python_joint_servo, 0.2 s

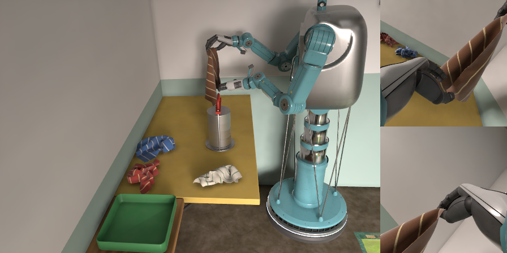R joints 29 13 -23 112 8 -39 6, 597 -86 380, 79 23 -57, 50 32 81, 0, tips 15 43 123, 22 52 125, 5 53 124. L joints 17 -1 -52 92 -51 -55 140, 508 -59 182, 67 -64 -38, -69 -72 0, 42, tips 15 -18 124, 21 -75 125, 4 -76 125. Torso joints 390. Base. Camera 118 1585 865, 31 -82 -48, -95 -31 -8
right.servo_j([0.515, 0.219, -0.394, 1.959, 0.138, -0.682, 0.109])
right.gripper.move(0.000)
right.move_thumb(0.015, 0.043, 0.123)
right.move_index(0.022, 0.052, 0.125)
right.move_middle(0.005, 0.053, 0.124)
left.servo_j([0.293, -0.016, -0.902, 1.599, -0.882, -0.962, 2.435])
left.gripper.move(0.042)
left.move_thumb(0.015, -0.018, 0.124)
left.move_index(0.021, -0.075, 0.125)
left.move_middle(0.004, -0.076, 0.125)
torso.move(0.390)
base.move(0.000, 0.000, 0.000)

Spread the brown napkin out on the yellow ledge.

right.move_thumb(0.017, 0.053, 0.119)
right.move_index(0.021, 0.043, 0.121)
right.move_middle(0.004, 0.051, 0.123)
left.servo_j([0.304, -0.026, -0.898, 1.571, -0.884, -0.952, 2.444])
left.move_index(0.021, -0.076, 0.125)
